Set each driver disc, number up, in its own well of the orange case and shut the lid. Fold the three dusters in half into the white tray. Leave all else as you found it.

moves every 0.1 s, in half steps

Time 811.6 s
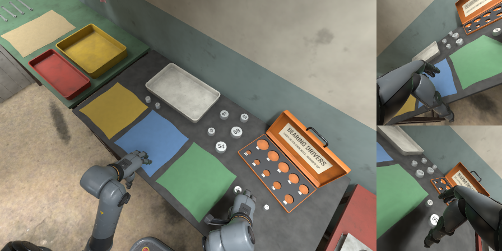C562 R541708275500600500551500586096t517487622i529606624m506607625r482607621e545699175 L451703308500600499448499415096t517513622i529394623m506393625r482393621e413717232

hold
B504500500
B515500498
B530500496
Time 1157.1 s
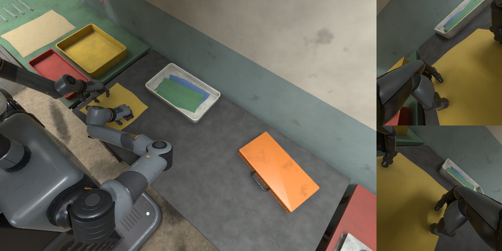C562 R419742390500600501567499574023t516513623i525561625m506544575r487540567e473681317 L382742425501600501433502426028t516488624i526430626m506456575r487460567e307630387

Ri500494500 Lt501487499i499514496m500500498r500500499
R502504501i499494499 Lt502474496i498524492m500500497r500500497
Ri499493499 L497504500t504463491i498530486
Ri499494499 Li498522489m500500497r500500497
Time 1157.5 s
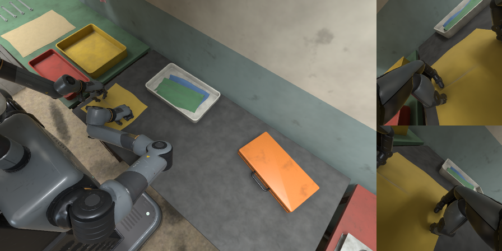C562 R419742390500600501567499574019t517513623i524554625m506544575r487540567e473681317 L381742425501600500433501426000t517468621i524453618m506456573r487460565e307629387

R500502503500500500500 L500502503500500500500t502479492i499514493m500500497r500500497
Ri500496499 Lt503480492i499514493m500500497r500500497
Lt504480493i499515493m500500497r500500497
Lt505479492i499515492m500500497r500500497
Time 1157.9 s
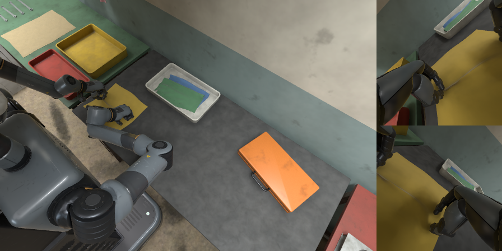C562 R419742390500600501567499574017t517513623i524549624m506544575r487540567e473681317 L382743425501600501433501426000t513464620i523457618m506456569r487460561e307630387

Ri500499500 L498500503t507479492i499515492m500500497
Ri500499500 Lt505508504i501487506m500501500r500500499
Lt506496501i500493504m500500506r500500506
Rt502514499i500495498m500500499 Lt507486497i500503499m500500504r500500504
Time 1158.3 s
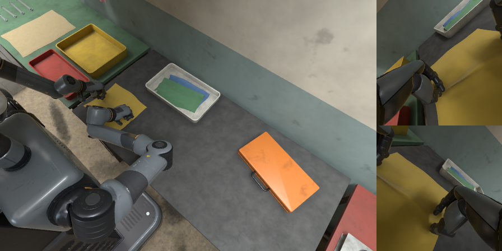C562 R419742391500600501567499574016t516513623i524548624m506544575r487540567e473681317 L381742425501600500433501426000t513461621i523456620m506457569r487460560e307629387

Rt502527496i498484492m500500497r500500497 Lt507475489i498517489m500499500r500499500
Rt500510500i500500501m500500501r500501500 Lt507475489m500500497r500500497
Rt499505501m500500501 Li499518488m500500497r500500497
Rt501508499i500499499m500500501r500500501 Lt507483492i499514491m500500497r500500497
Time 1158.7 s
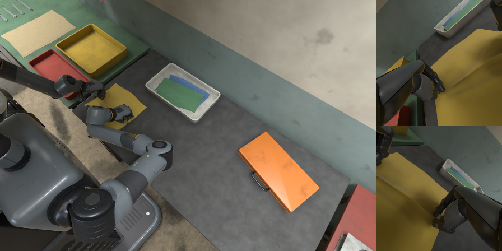C562 R419742391500600501567499574001t517527623i523544623m506544574r487540566e473681317 L381743425501600500433501426000t513450618i523460618m506456569r487459561e307629387

R501500498t502521495i499484491m500500497r500500498 Lm500500497
Rt504532488i498474483r500500497 Lm500500497r500499498
Rt500502501i501507503m500500501r500500501 Lm500500497r500499498
Rt501503501 Lm500500497
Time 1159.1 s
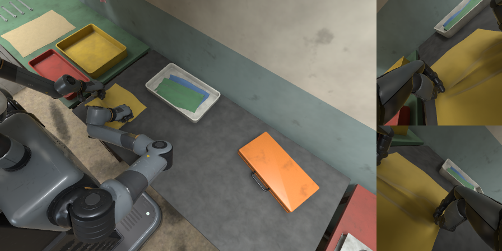C562 R419742391500600501567499574000t514534622i523540621m506544572r487540564e473681317 L381743425501600500433501426000t513449618i523461618m506455566r487459558e307629387

Rt503503501 Lr500499499
Rt502506500 Lr500499499
Rt502506500 Lm500500499
Rt501506500
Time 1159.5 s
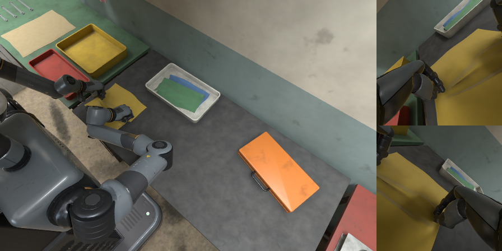C562 R419742390500600501567499574000t516536624i523547624m506544575r487540567e473681317 L381742425501600500433501426000t513449618i523461618m506455564r486457556e307629387

Rt501506500
Rt501507500
Rt501509499
Rt501510499
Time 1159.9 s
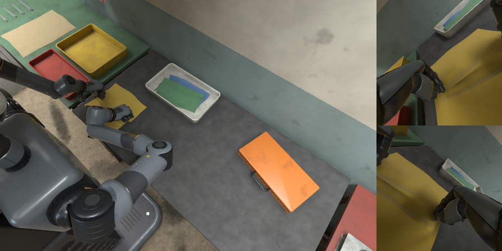C562 R419742390500600501567499574000t516538625i524549624m506544575r487540567e473681317 L381742425501600501433501426000t513449618i523461618m506455564r486457556e307629387

Rt503517494i499487494m500500499r500500499
Rt504528487i498475486m500500497r500500497
Rt506536481i497467479
Ri498469480m500500497r500500497
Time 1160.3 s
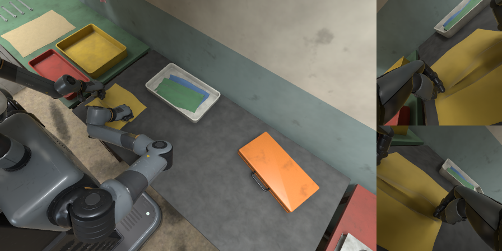C562 R419742391500600501567499574000t512550620i523538620m506544572r487540564e473681317 L381743425501600500433501426000t513449618i523461618m506455564r486457556e307629387

Rt509527486i498475483m500500497r500500497
Rt509522488i499481486m500500497r500500497
Rr500500497
Rm500500497r500500497
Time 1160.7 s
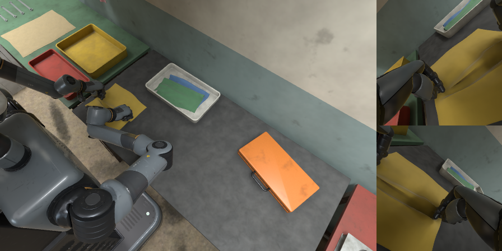C562 R419742391500600501567499574000t512552619i523536619m506546571r487540560e473681317 L381742425501600500433501426000t513449617i523461618m506455564r486457556e307629387

hold
Ri499482487m500500497r500501497
Rt509521489
Rm500500497
Rt508518491i499485489m500500498 Lt507488495i499510494
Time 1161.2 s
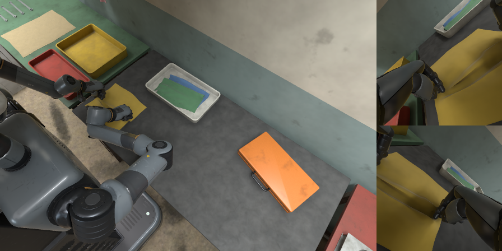C562 R419742391500600501567499574000t512552619i523536619m506547569r487541557e473681317 L381742425501600500433501426000t513449617i523461618m506455564r486457556e307629387

Rt505500499i500503500m500499500r500500503 Lt504504501i501494502m500500502r500501503
Rt500474504i503532507m500497505r500499507 Lt500527505i503470507m500500505r500503507
Rt501462504i504541507m500498504r500499508 Lt505536506i504459507m500501506r500501506
Rt504463504i504537506r500499506 Lt505536505i504457506m500500506r500501506
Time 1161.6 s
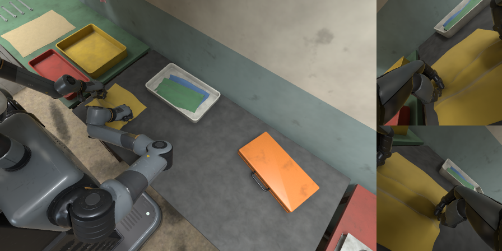C562 R419742391500600501567499574000t512536622i524557624m506545572r487540563e473681317 L381742425501600500433501426002t513466622i525441623m506455568r487460562e307629387

Rt505475502i503527501m500499503r500500504 Lt503523502i503469501m500500506r500500505
Rt505487500i502515499 Lt502515500i502480498m500500505
Rt504491500i501506500 Lt501512500i501487498
Rt503492500i500499500 Li500495499
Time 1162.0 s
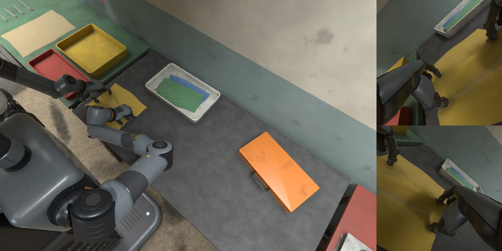C562 R420742391500600501567499574034t516513623i527583625m506544575r487540567e473681317 L381742425501600501433501426039t517488623i528409623m506456574r487460567e307629387

Ri500498500 Lt501508499i499507501
Rt502494500 Lt500496500i499508502
Lt500486499i499514501m500501499r500500498
Rt501497499 Lt500498501i500505501m500501500r500501500
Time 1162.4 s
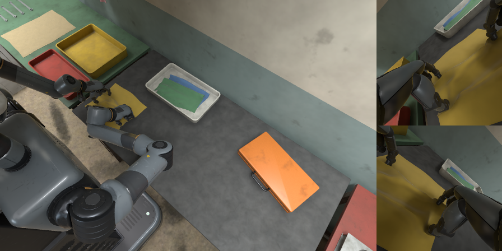C562 R419742391500600501567499574037t518509623i527581625m506544575r487540567e473681317 L381742425500600500433500426037t517489623i527416625m506456574r487460566e307629387

Rt500497500 Lt500494500i499508500r500500499
Rt499505500i500495500m500500499r500500499 Lt501485498i499517497m500500497r500500498
Rt499511500i499490499m500500497r500500497 Lt501481497i498520496m500500497r500500497
Rt499516499i499486498 Lt501484498i499513498m500500497r500500497
